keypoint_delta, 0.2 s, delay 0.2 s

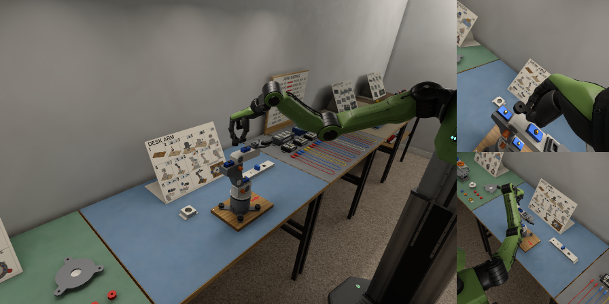R 62 447 970, -5 100 -5, -83 -1 55, 7, tips 15 34 124, 24 56 126, 7 56 125, -10 43 56. Base. Camera 826, 3 46 89, 100 -6 0

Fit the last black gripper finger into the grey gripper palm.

R500501498494499505505499497t502517494i498491497m499493496r500499500 B410503464
